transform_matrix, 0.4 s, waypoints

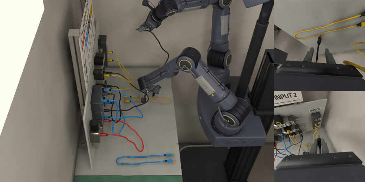R 498 -209 465, 55 -34 -77, -33 -93 17, 13. L 424 -151 82, -26 -59 -76, 88 -46 6, 39. Base. Camera 554 1254 1466, -2 -71 -71, -100 2 0
right matrix: 0.769 -0.332 0.546 0.498 -0.163 -0.928 -0.336 -0.209 0.618 0.170 -0.768 0.465; gripper: 0.013
left matrix: 0.390 0.884 -0.258 0.424 0.657 -0.464 -0.594 -0.151 -0.645 0.063 -0.762 0.082; gripper: 0.039
base: 0.000 0.000 0.000

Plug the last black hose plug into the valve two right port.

right matrix: 0.769 -0.332 0.546 0.498 -0.163 -0.928 -0.336 -0.208 0.618 0.170 -0.768 0.465; gripper: 0.000
left matrix: 0.447 0.875 -0.189 0.423 0.647 -0.462 -0.607 -0.154 -0.618 0.149 -0.772 0.039
